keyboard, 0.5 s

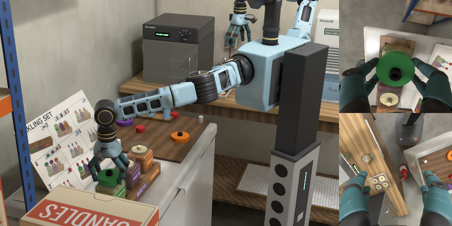R 321 547 2114, 0 100 0, -68 0 -73, 112, tips 19 -66 131, 19 66 131, -19 66 131, -19 -66 131. L -191 769 1276, 1 100 0, -97 1 22, 64, tips 19 40 131, 19 -40 131, -19 -40 131, -19 39 131. Base. Camera 905, 0 40 92, 100 0 0

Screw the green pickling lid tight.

L> f1 s1 i1 e58 x15
